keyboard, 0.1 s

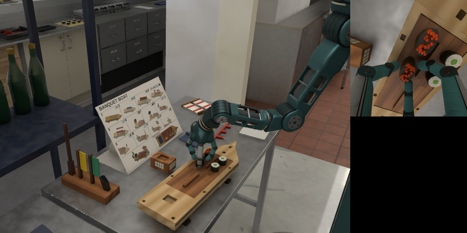R 116 737 1057, 0 100 0, 77 -1 -63, 42, tips 0 -29 152, 26 15 153, -25 15 153. Base. Camera 831, 1 46 89, 100 -2 0

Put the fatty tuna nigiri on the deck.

> d1 r5 z2 thumb 0 -2 0 index 2 1 0 middle -2 1 0
